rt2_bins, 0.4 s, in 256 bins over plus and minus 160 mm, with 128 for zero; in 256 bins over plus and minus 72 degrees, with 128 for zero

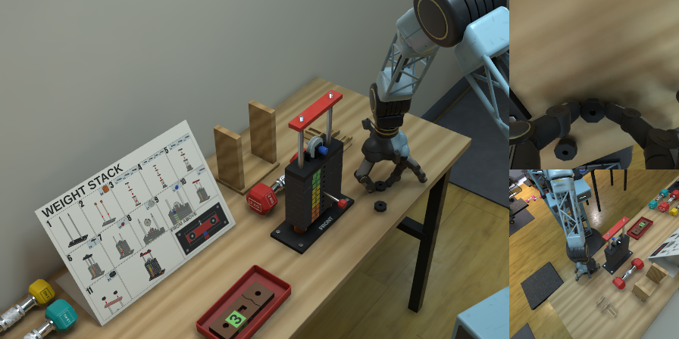R 704 -48 23, 0 -2 -100, -16 -99 2, 30, tips 0 -30 175, 30 108 169, 0 23 177, -30 108 169. Camera -248 825 1186, 67 -35 -66, -49 -87 -4

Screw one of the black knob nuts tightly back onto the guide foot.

0 128 128 144 128 128 128 231 128 128 128 128 120 132 128 127 128 128 122 131
